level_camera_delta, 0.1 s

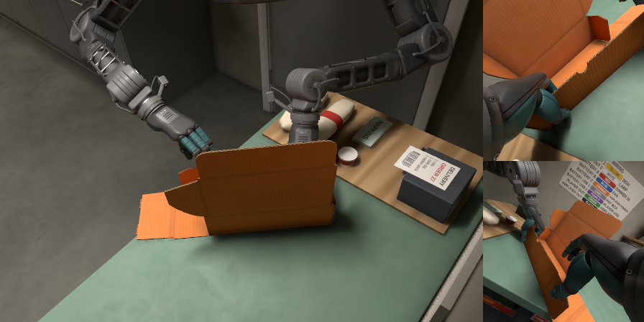R -153 685 643, 32 91 -26, 70 -41 -58, 73, tips 15 2 125, 21 91 126, 4 91 125, -13 91 122. L 67 771 641, 0 100 5, 13 -5 99, 0, tips 16 -37 124, 21 -49 125, 5 -48 123, -13 -47 122. Base. Camera 1608, -6 74 67, 100 8 0

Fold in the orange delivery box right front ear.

R500520497500499500501t500500500i500500500m500501500r500500500 L501510505501501499500t504465482i497522489m499504497r500500499 B500500500
